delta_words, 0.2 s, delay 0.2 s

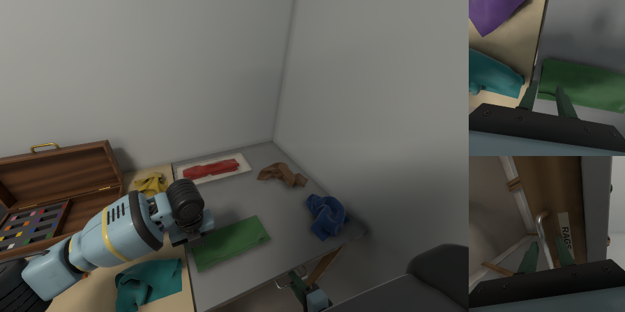R 191 664 205, -30 47 83, -15 -88 45, 34. L -111 521 251, -1 100 0, 92 1 38, 36. Base. Head -17 37. Camera 1397, 0 60 80, 100 0 0

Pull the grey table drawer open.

R down 2 away 2 tipaway 0 L right 0 B500500500
